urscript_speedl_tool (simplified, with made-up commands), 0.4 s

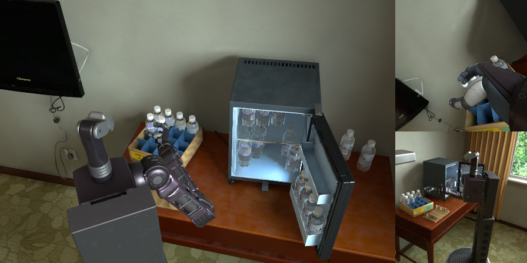R -243 1151 1336, -81 4 58, 58 0 81, 42, tips 13 12 104, 20 66 105, 5 67 105, -8 34 55, -18 33 50. Base. Camera 1425, -2 66 75, 100 3 0

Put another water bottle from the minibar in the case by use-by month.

speedl(in_tool([0.000, 0.001, -0.003, 0.00, 0.00, -0.02]), a=5)
rq_move(121)
set_thumb([0.000, 0.000, 0.000])
set_index([0.000, 0.000, 0.000])
set_middle([0.000, 0.000, 0.000])
set_ring([0.000, 0.000, 0.000])
set_little([0.000, 0.000, 0.000])
set_base([-0.092, -0.105, -0.019])
